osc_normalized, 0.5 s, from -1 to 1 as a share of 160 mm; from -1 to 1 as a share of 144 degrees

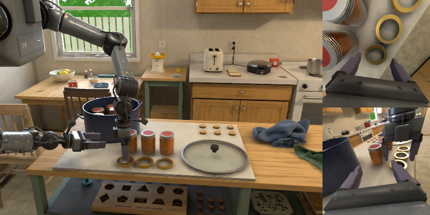R 290 65 99, 89 39 -21, 40 -92 0, 84. L 404 16 66, 0 0 -100, 12 -99 0, 85. Base. Camera 536 -1072 665, 2 94 -34, 100 -2 0

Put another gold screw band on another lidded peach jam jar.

[0.000, 0.000, 0.000, 0.000, 0.000, 0.000, -0.78, -0.009, 0.005, -0.174, 0.000, 0.000, 0.000, -0.81, 0.000, 0.000, 0.000]
